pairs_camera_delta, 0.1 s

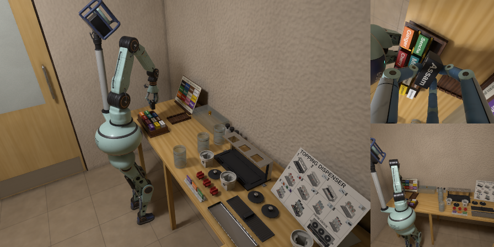R -263 -178 2155, -4 88 47, 92 -16 37, 30, tips 0 -30 147, 18 10 145, -14 10 146. Base. Camera 1130, -5 -85 -53

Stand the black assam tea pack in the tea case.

position x=-11 y=+5 z=+19 rotation rx=+0.4 ry=-3.7 rz=-0.3 grip=-15 thumb thumb_x=+0 thumb_y=+11 thumb_z=-3 index index_x=+0 index_y=-6 index_z=-1 middle middle_x=+2 middle_y=-8 middle_z=-2 | base forward=+0 left=+0 turn_left=+0.0
